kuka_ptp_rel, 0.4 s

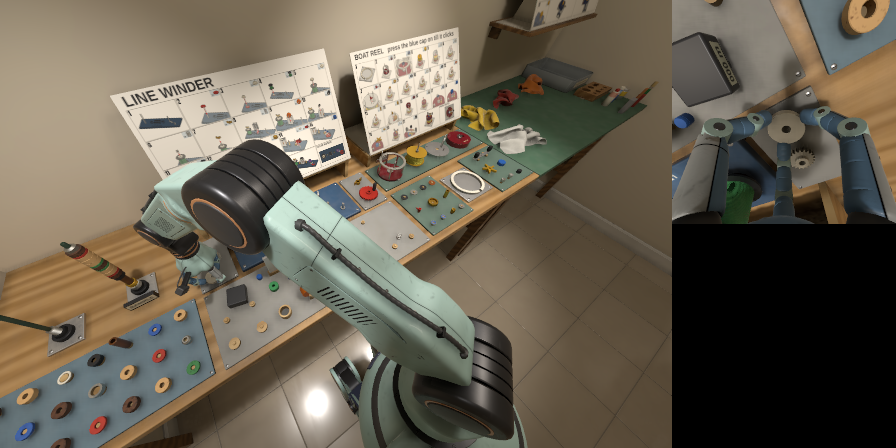R joints -33 45 79 -6 49 6, 477 323 20, -1 1 -100, 87 50 -1, 39, tips 0 -24 146, 25 14 146, -25 14 146. Torso joints 246. Base. Camera 37 171 669, 50 -32 -80, -53 -85 0

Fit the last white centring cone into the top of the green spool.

PTP_REL {A1 2.91, A2 -5.80, A3 -0.63, A4 0.94, A5 6.18, A6 -3.91}
GRIP(24.1)
